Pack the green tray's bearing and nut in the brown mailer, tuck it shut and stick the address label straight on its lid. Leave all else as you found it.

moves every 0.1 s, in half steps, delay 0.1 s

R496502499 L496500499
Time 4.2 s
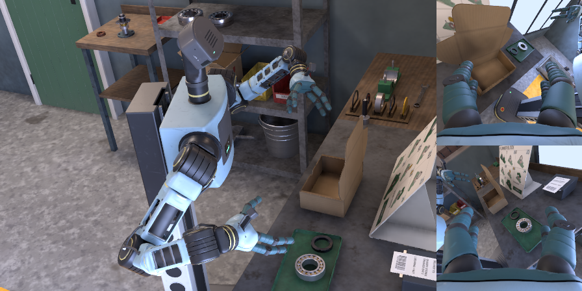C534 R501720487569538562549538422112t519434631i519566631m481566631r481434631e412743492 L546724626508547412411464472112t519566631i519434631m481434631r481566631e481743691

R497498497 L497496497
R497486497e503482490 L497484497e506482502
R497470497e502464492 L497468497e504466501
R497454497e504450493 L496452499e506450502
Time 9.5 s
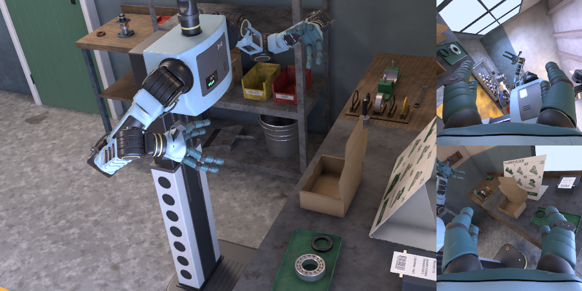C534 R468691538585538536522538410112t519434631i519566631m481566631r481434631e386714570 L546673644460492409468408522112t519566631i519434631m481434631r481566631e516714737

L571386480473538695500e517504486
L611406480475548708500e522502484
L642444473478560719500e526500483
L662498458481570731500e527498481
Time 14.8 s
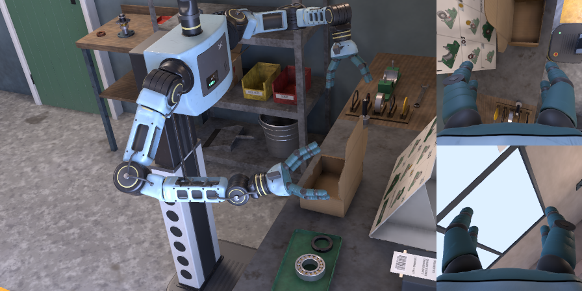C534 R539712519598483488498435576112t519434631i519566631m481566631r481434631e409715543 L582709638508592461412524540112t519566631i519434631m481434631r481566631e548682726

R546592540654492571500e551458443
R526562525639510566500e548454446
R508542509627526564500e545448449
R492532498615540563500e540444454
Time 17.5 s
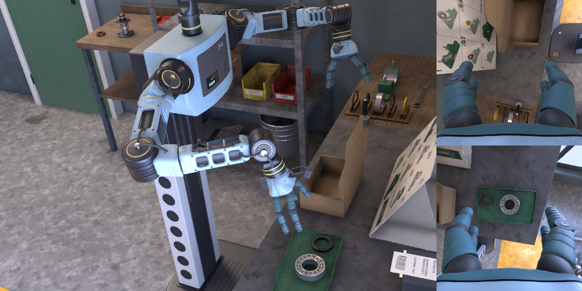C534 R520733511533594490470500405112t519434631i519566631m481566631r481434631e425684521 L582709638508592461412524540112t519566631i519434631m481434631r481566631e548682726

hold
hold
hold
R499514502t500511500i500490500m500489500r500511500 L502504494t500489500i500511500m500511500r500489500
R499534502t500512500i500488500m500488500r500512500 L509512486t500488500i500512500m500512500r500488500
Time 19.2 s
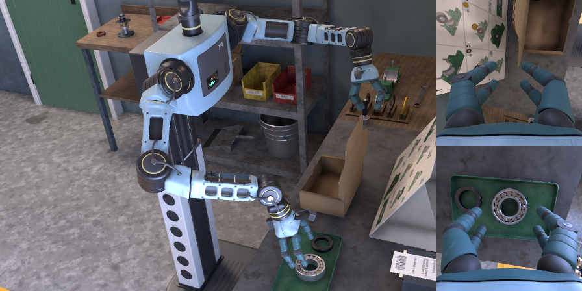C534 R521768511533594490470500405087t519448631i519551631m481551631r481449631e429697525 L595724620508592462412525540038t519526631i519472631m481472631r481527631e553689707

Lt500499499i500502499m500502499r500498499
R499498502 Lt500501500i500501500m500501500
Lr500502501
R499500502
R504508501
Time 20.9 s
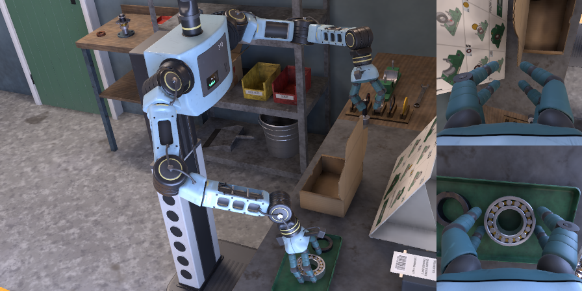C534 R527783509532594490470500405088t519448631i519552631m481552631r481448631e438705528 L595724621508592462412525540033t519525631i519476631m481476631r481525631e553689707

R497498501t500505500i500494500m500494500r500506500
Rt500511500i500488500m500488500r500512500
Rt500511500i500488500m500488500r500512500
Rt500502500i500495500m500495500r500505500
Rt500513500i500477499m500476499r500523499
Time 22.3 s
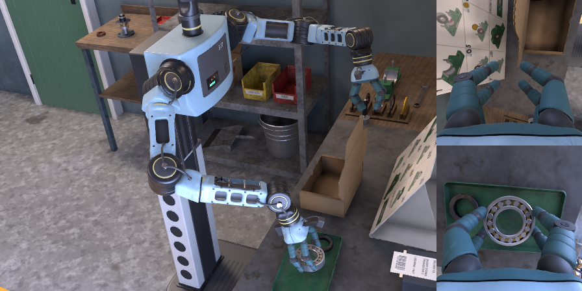C534 R527773511532594489470499405070t519457631i519543631m481544631r481456631e435701526 L595724620508592462412525540033t519525631i519476631m481476631r481525631e553689708

R524442612e518500502
R528458632500492500500e531512508
R530464639500492500500e542520513
R529468643502492501500e549528517
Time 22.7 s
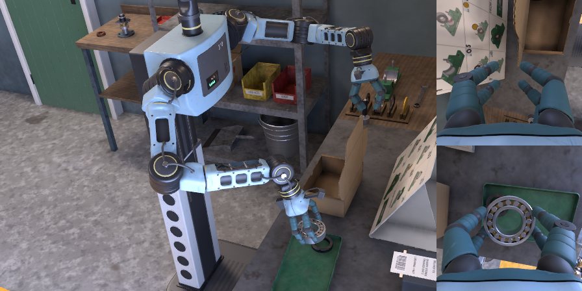C534 R531764529533594490473499404070t519457631i519543631m481544631r481456631e436700526 L595724620508592462412525540033t519525631i519476631m481476631r481525631e553689707

R529468641502492501500e556530524
R528470640502492501500e562532530
R530468639501492498500e569530534
R530472639501492498500e575532542
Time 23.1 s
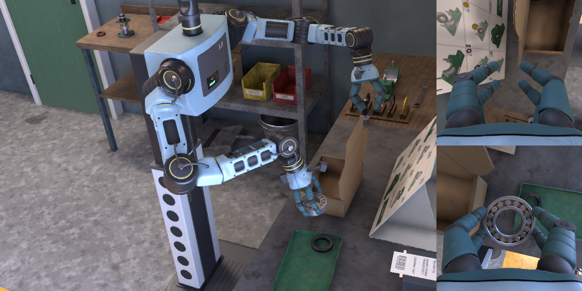C534 R536759553533594492478499403070t519457631i519543631m481544631r481456631e445705530 L595724620508592462412525540033t519525631i519476631m481476631r481525631e553689707

R535474637501492498500e581530548
R548484628e590526559
R562494618502496501500e596522570
R574506605e596514576
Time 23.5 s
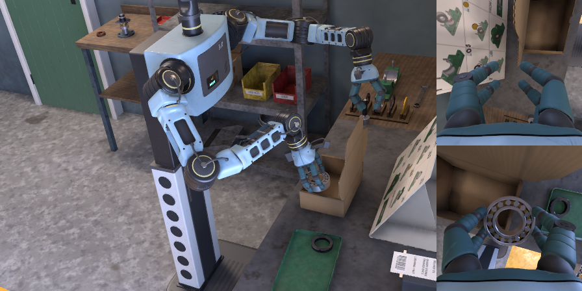C534 R544756575534594493481499402070t519457631i519543631m481544631r481456631e458711537 L595724621508592462412525540033t519525631i519476631m481476631r481525631e553689707

R580514592e589508578
R568514571501498498500
R550508549
R525502527
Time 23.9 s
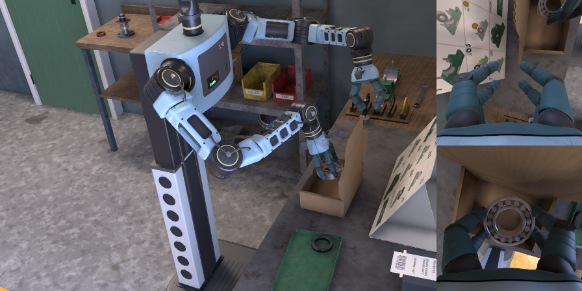C534 R557759591533594493482499402070t519457631i519543631m481544631r481456631e474713550 L595724621508592461412525540033t519525631i519476631m481476631r481525631e553689707

hold
hold
hold
hold
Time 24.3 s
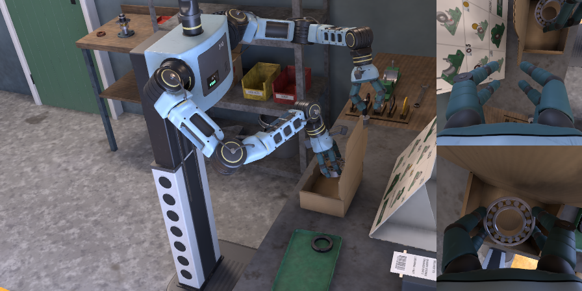C534 R559759593534594494483500402070t519457631i519543631m481544631r481456631e477713554 L595724621508592461412525540033t519525631i519476631m481476631r481525631e553689708

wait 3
R496496499
R495496496
hold
hold
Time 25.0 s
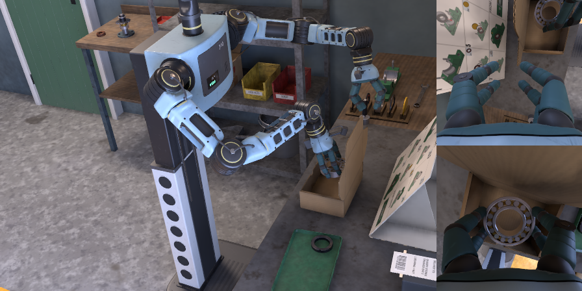C534 R559760592534594494483500402070t519457631i519543631m481544631r481456631e477713554 L595724621508592461412525540033t519525631i519476631m481476631r481525631e553689708

hold
R497508501
R497522501
R496548501
R496566501500500500500i501451485m501450485r501550485
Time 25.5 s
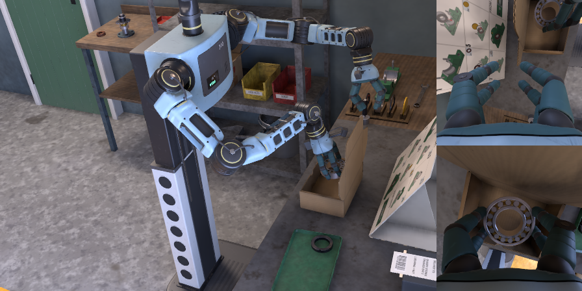C534 R559761592534594494482500402070t519457631i519543631m481544631r481456631e476713554 L595724621508592461412525540033t519525631i519476631m481476631r481525631e553689708

R496580501i501451485m501450485r501550485
R496582501i501451484m501450484r501550484e496516520
R496572501i501451484m501450484r501550484e499512516
R494556500i501451485m501450485r501550485
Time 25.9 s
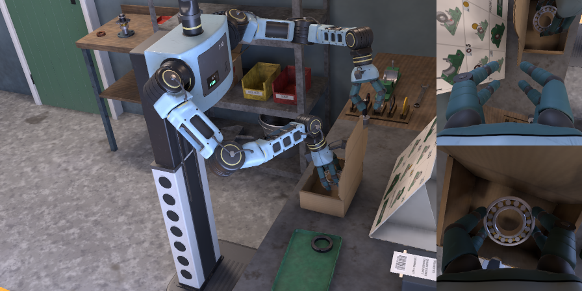C534 R560774593533594494482500402070t519457631i519543631m481544631r481456631e475717557 L595724621508592461412525540033t519525631i519476631m481476631r481525631e553689708

R494536500i501451485m501450485r501550485
R496520501i501451484m501450484r501550484
Ri501451484m501450484r501550484
Ri502451485m502450485r502550485
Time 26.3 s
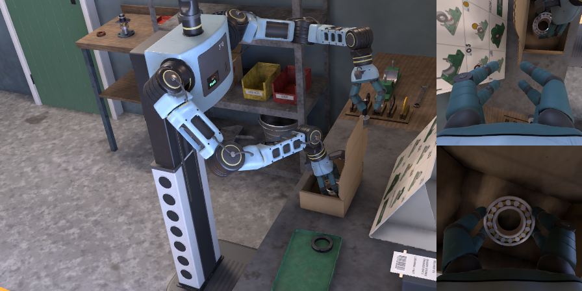C534 R559783593534594494482500402070t519457631i519543631m481544631r481456631e474718559 L595724621508592461412525540033t519525631i519476631m481476631r481525631e553689708

R496498499i502451485m502450485r502550485
Ri502451485m502450485r502550485
Ri502451484m502450484r502550484
Ri502451484m502450484r502550484
R496500499t499516499i501473497m501473497r501527497
Rt500501500i500500501m500500501r500500501
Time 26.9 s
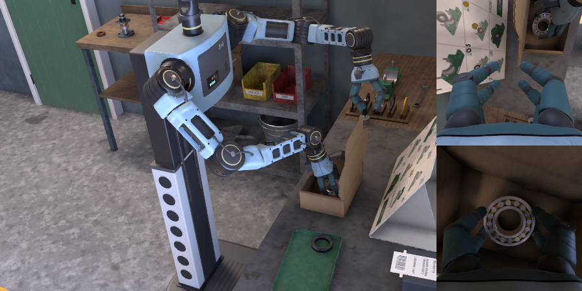C534 R559783593533594494483500402070t519457631i519543631m481544631r481456631e475718559 L595724621508592461412525540033t519525631i519476631m481476631r481525631e553689708

Rt500498500i500502500m500502500r500498500
Rt500496500i500504500m500504500r500496500 L496498499
Rt500491500i500508500m500508500r500492500
R498500499t499490500i500509500m500509500r500491500
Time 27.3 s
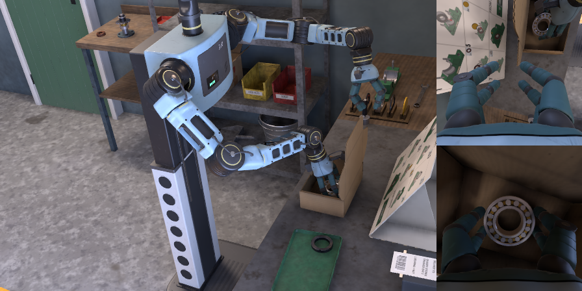C534 R559783593534594494483500402077t519454631i519547632m481548632r481453631e475718559 L595724621508592461412525540033t519525631i519476631m481476631r481525631e553689707

Rt499494500i500505499m500509499
Rt499499500m500507499r500498500
R498494499t500501500m500502499
R498488499m500497500
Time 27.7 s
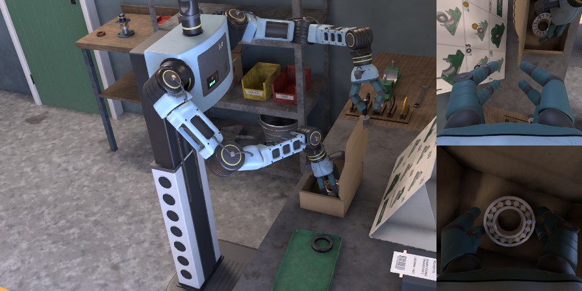C534 R559783593534594494483500402091t518446631i519553631m481557631r481446632e475718559 L595724621508592461412525540033t519525631i519476631m481476631r481525631e553689707

R496468499
R496444499
R493418496m500498500
R488398492e504474468
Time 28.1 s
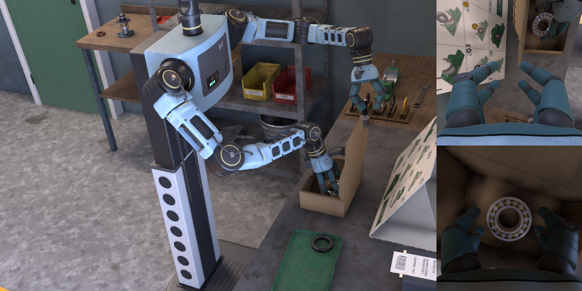C534 R559777593534594494482500402090t519447631i519553631m481554631r481446632e474718558 L595724621508592461412525540033t519525631i519476631m481476631r481525631e553689707

R472398477e493474454
R452410458e472476441
R432432437499498502500e447482429
R418450420500496500500e428480423
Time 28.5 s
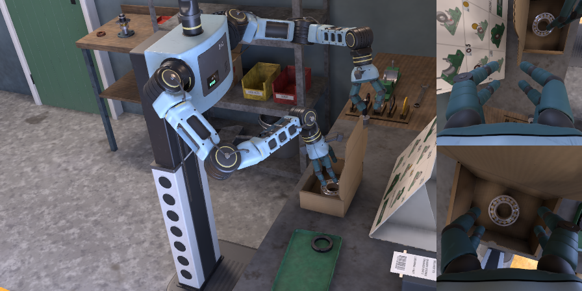C534 R554761588534594494483500402090t519447631i519553631m481553631r481446632e472714550 L595724621508592461412525540033t519525631i519476631m481476631r481525631e553689707

R421466411500488500500
R435480406500480500500
R452492404501470498500
R470500403501462496500
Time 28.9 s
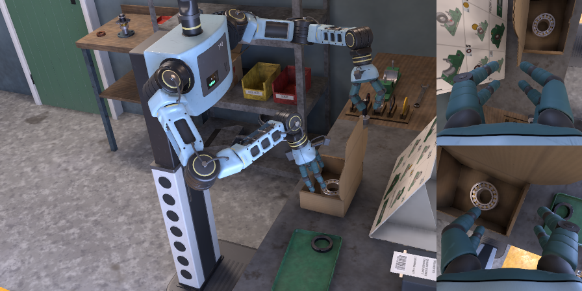C534 R541755571536593498493500400090t519447631i519553631m481553631r481446632e455709535 L595724621508592461412525540033t519525631i519476631m481476631r481525631e553689707

R478504401501456496500
R483506400501454496500
R485506399502454494500
R485506401500454494500
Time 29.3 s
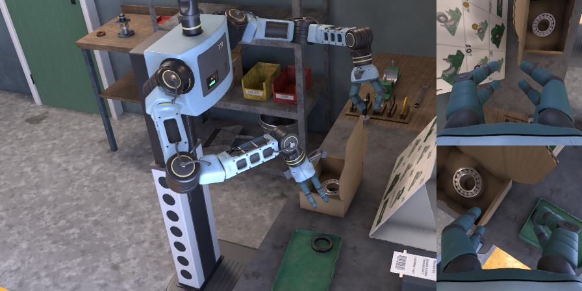C534 R539756557537593507516501401090t519447631i519553631m481553631r481446632e447704529 L595724621508592461412525540033t519525631i519476631m481476631r481525631e553689707

R485504401500456494500
R485506401500454494500
R489510407500456494500
R492518418500460494500
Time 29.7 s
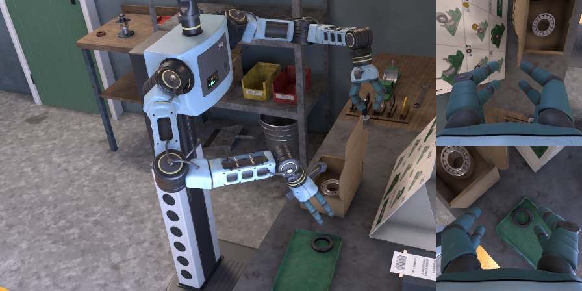C534 R536758540536591518542501409090t519447631i519553631m481553631r481446632e440699526 L595724621508592461412525540033t519525631i519476631m481476631r481525631e553689707

R496530438499470496500
R501546463499480497500
R505552485500488500500e526514510
R506548500
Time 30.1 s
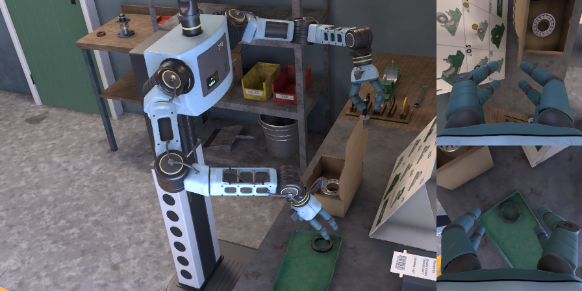C534 R536764530535590524557500418090t519447631i519553631m481553631r481446632e441700526 L595724620508592462412525540033t519525631i519476631m481476631r481525631e553689707

R505532504
R501516504498500499500
hold
hold
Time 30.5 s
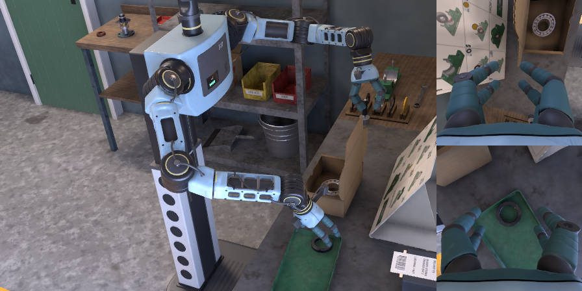C534 R537769530534591525558500419090t519447631i519553631m481553631r481446632e444701527 L595724620508592462412525540033t519525631i519476631m481476631r481525631e553689707

hold
R499498502
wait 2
R499498504
R501498504
hold
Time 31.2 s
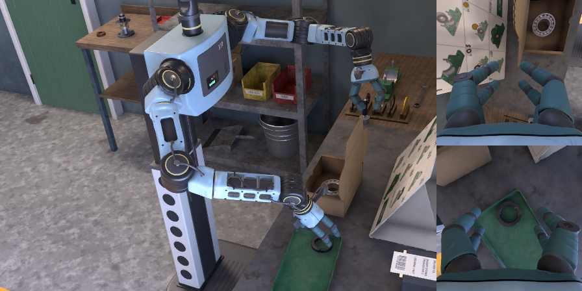C534 R537769530534591525558500419090t519447631i519553631m481553631r481446632e444701527 L595724620508592462412525540033t519525631i519476631m481476631r481525631e553689707

hold
hold
R501502503t500505500i500494500m500495500r500505499
R503506505r500509499
R506514508t500505500i500494500m500495500r500504500
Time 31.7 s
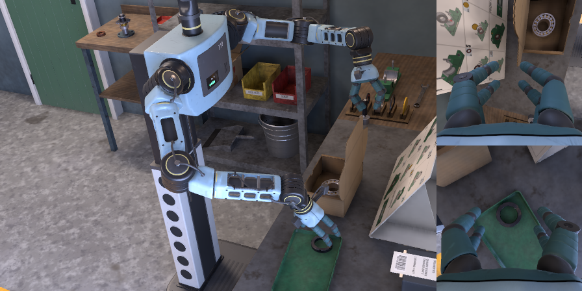C534 R538769530534591525558500418088t519448631i519552631m481552631r481447631e444702527 L595724620508592462412525540033t519525631i519476631m481476631r481525631e553689707

R509520511t500505500i500496500m500495500r500504500
R511526512t500508500i500487500m500487500r500512500
R513526512t500502500i500498500m500497500r500502500
R513528512
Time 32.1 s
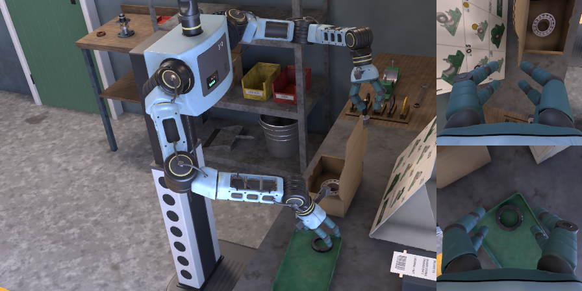C534 R539772532534591525558500419073t519455631i519544631m481545631r481455631e446703529 L595724620508592462412525540033t519525631i519476631m481476631r481525631e553689707

R513530512
R511534512r500498500
R510536509
R506530506m500501500
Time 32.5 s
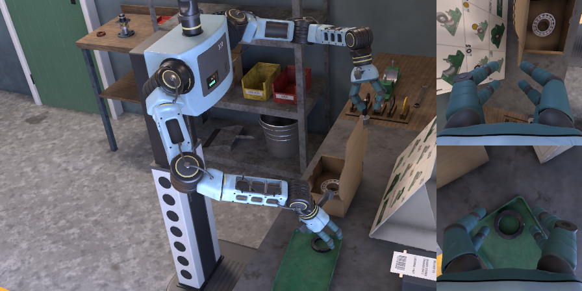C534 R542778534534591525558500419073t519455631i519544631m481544631r481455631e450706531 L595724620508592462412525540033t519525631i519476631m481476631r481525631e553689707

R503524505
hold
hold
hold
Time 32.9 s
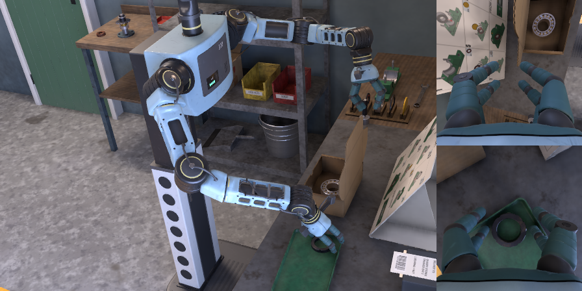C534 R543783534534591525558500419073t519455631i519545631m481545631r481455631e452708533 L595724621508592462412525540033t519525631i519476631m481476631r481525631e553689707

R497500501
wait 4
R497500501
hold
hold
Rt500512500i500488500m500488500r500512500
hold
Rt500503500i500494500m500494500r500506500
